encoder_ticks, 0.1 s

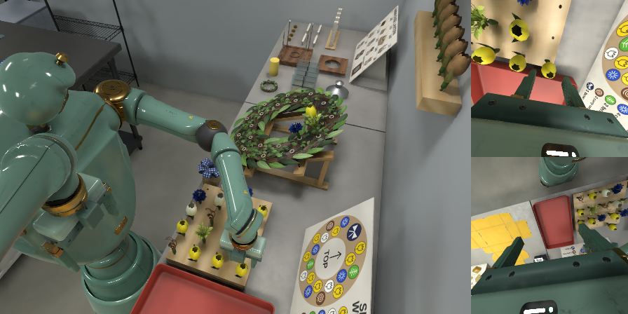R joints 133 42 -79 116 -100 137 -148, 307 -165 432, 0 0 -100, 0 100 0, 110. L joints 86 6 -84 65 115 -111 5, 542 17 125, -1 0 -100, 100 1 -1, 52. Torso joints 359. Base. Camera 662 -338 971, -24 62 -75, 94 35 -1
3556,2527,1150,3371,914,3604,364,110,3031,2118,1098,2788,3362,783,2107,52,359,0,0,2048

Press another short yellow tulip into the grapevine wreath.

3556,2527,1150,3371,915,3603,364,110,3000,2104,1094,2772,3316,818,2088,52,359,0,0,2048
